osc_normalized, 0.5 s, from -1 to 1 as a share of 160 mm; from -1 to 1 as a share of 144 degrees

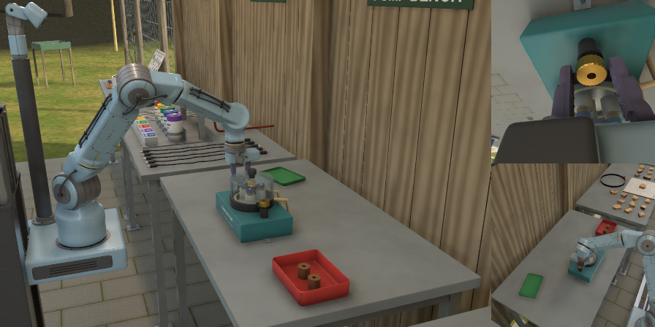R 544 -99 111, -1 0 -100, 100 6 -1, 35. Base. Camera 103 -1548 671, 30 90 -32, 95 -32 -1

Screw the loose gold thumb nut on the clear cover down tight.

[0.040, -0.052, 0.001, 0.003, 0.003, 0.249, 0.43, 0.000, 0.000, 0.000]
